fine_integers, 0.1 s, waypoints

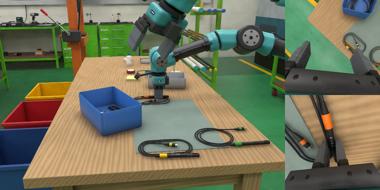R 841 -307 14, -1 0 -100, 5 -100 0, 17. L 884 223 331, 51 -18 -84, -73 -60 -31, 94. Camera 883 912 445, 3 -94 -33, -100 -2 -1
84089,-30667,1372,31389,794,-115,1742,88436,22265,33053,-26088,13640,-8557,9400

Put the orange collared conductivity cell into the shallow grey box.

77780,-30726,1360,31390,824,30,1559,88457,22272,33061,-26174,13616,-8503,9400
